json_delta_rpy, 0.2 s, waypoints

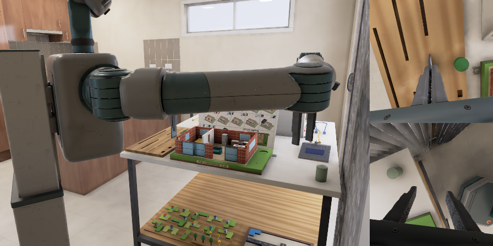R 704 -280 178, 0 0 -100, -100 -7 0, 66. L 599 504 52, 0 0 -100, 56 -83 0, 3. Base. Camera -97 -874 478, 47 85 -25, 87 -49 -2

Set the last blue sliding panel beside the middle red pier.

{"right": {"position": {"x": 0.2, "y": 0.1, "z": -0.1}}, "left": {"position": {"x": 0.1, "y": -0.5, "z": 9.0}, "grip": 0.00}}
